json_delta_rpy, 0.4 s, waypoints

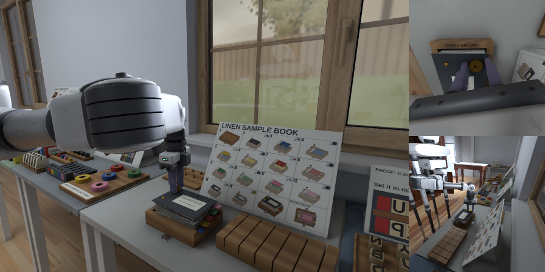R 653 -106 91, 1 0 -100, 95 30 1, 33. Base. Camera 222 -593 392, 74 64 -21, 65 -76 -1

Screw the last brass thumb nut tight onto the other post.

{"arm": {"position": {"x": 3.9, "y": 7.9, "z": 19.0}, "rotation": {"roll": 0.0, "pitch": 0.0, "yaw": 3.6}}, "base": {"forward": -0.1, "left": -0.1, "turn_left": 0.0}}
